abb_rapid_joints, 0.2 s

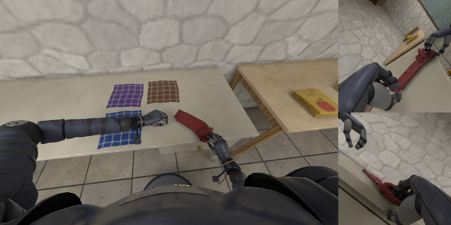R joints -38 3 17 102 -45 39 52, 351 -265 801, 76 20 -62, 59 16 79, 31, tips 15 25 124, 21 71 126, 4 72 126, -13 69 121, -28 70 109. L joints 63 42 -106 103 71 6 -10, 452 -6 874, 18 -50 -85, -29 80 -53, 8, tips 15 -35 124, 21 -58 125, 4 -59 126, -12 -59 122, -28 -61 109. Torso joints 753. Base. Head -5 55. Camera 122 -6 1454, 57 -5 -82, -9 -100 0
T_ROB_R: MoveAbsJ [-37.8,2.7,17.2,101.8,-45.4,38.9,51.6], vmax, fine, tool0;
T_ROB_R: g_MoveTo 31.5;
T_ROB_R: Set_thumb [15.3,25.0,124.2];
T_ROB_R: Set_index [21.3,71.4,125.7];
T_ROB_R: Set_middle [3.6,71.6,125.7];
T_ROB_R: Set_ring [-12.8,68.5,121.5];
T_ROB_R: Set_little [-27.6,70.3,109.5];
T_ROB_L: MoveAbsJ [63.5,42.0,-106.5,103.2,70.7,5.8,-10.1], vmax, fine, tool0;
T_ROB_L: g_MoveTo 8.4;
T_ROB_L: Set_thumb [14.8,-35.0,124.0];
T_ROB_L: Set_index [21.1,-58.4,125.2];
T_ROB_L: Set_middle [3.8,-58.5,125.5];
T_ROB_L: Set_ring [-12.4,-58.8,121.7];
T_ROB_L: Set_little [-27.7,-60.6,109.2];
Set_torso [753.1];
Set_base [0.0,0.0,0.0];
Set_head [-5.0,55.0];

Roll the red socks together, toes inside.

T_ROB_R: MoveAbsJ [-37.6,0.8,17.5,100.0,-41.4,41.5,46.8], vmax, fine, tool0;
T_ROB_R: g_MoveTo 23.2;
T_ROB_R: Set_thumb [15.3,28.0,124.2];
T_ROB_R: Set_index [21.3,65.4,124.8];
T_ROB_R: Set_middle [3.6,65.6,124.7];
T_ROB_R: Set_ring [-12.8,63.5,121.4];
T_ROB_R: Set_little [-27.6,66.3,109.5];
T_ROB_L: MoveAbsJ [63.4,42.0,-106.4,103.1,70.7,5.8,-10.1], vmax, fine, tool0;
T_ROB_L: g_MoveTo 8.7;
T_ROB_L: Set_thumb [14.8,-34.9,124.0];
T_ROB_L: Set_middle [3.9,-58.6,125.5];
T_ROB_L: Set_ring [-12.3,-58.9,121.6];
T_ROB_L: Set_little [-28.3,-61.3,109.2];
